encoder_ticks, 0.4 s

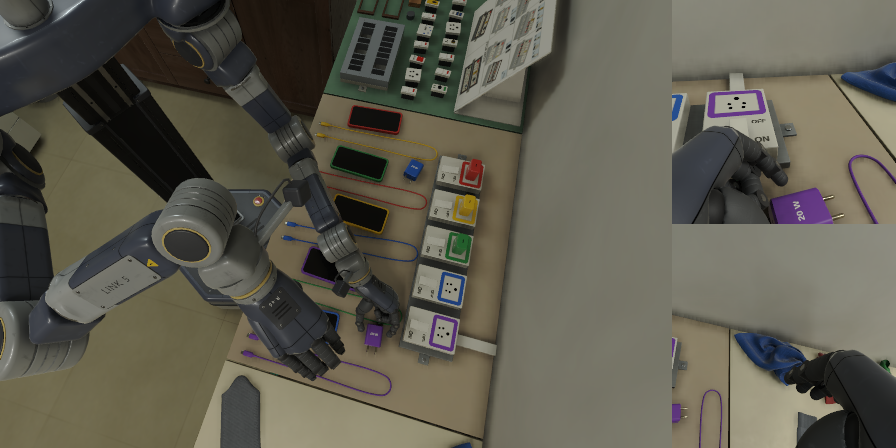R joints 7 97 -63 69 54 -98 53, 593 0 379, 0 0 -100, 100 0 0, 96, tips 15 -12 123, 21 106 124, 4 106 125, -13 107 122, -28 104 102. L joints 17 29 -40 69 1 -42 77, 661 99 31, 37 -53 -77, -82 -58 0, 32, tips 15 -14 124, 15 -79 126, 6 -44 74, -10 -40 66, -22 -39 60. Torso joints 579. Base. Camera 679 1 920, -28 22 -93, 69 72 -4
2123,3156,1328,2833,2668,938,2653,96,15,-12,123,21,106,124,4,106,125,-13,107,122,-28,104,102,2242,2381,1588,2838,2055,1567,2924,32,15,-14,124,15,-79,126,6,-44,74,-10,-40,66,-22,-39,60,579,0,0,2048

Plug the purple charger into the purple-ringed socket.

2123,3156,1328,2833,2668,938,2653,96,15,-12,123,21,106,124,4,106,125,-13,107,122,-28,104,102,2217,2389,1594,2794,2036,1598,2952,32,15,-14,125,15,-79,126,6,-44,75,-10,-40,67,-21,-39,60,579,0,0,2048
